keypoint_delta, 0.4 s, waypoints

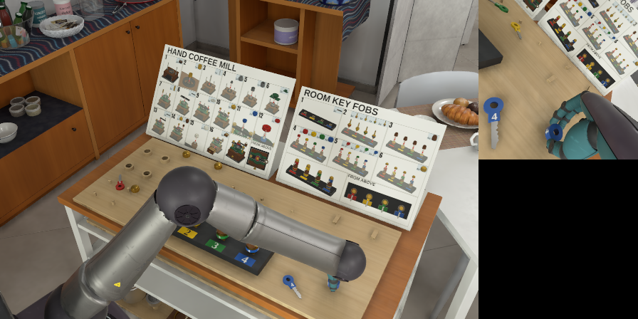R 214 924 716, 0 100 0, 28 0 96, 19, tips 15 28 124, 24 61 126, 6 63 125, -10 40 62, -21 39 55. Base. Camera 1783, -1 61 79, 100 1 0

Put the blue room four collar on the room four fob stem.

R446430528500500516499501485t502521494i498488496m500490496r500500497l500501497 B500500500
